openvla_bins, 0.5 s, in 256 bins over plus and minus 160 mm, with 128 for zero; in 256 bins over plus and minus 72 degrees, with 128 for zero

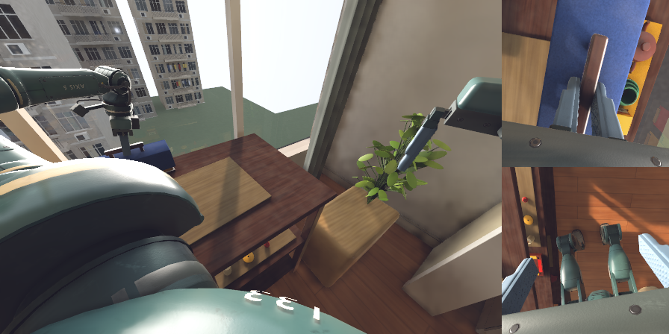R 291 19 234, 0 78 63, 73 43 -53, 110. L -411 -56 552, -21 84 50, -55 -52 65, 14. Base. Head 43 39. Camera 494, 0 -78 -63

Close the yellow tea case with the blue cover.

128 128 128 128 128 128 255 95 92 166 128 128 128 0 128 128 128 128 128
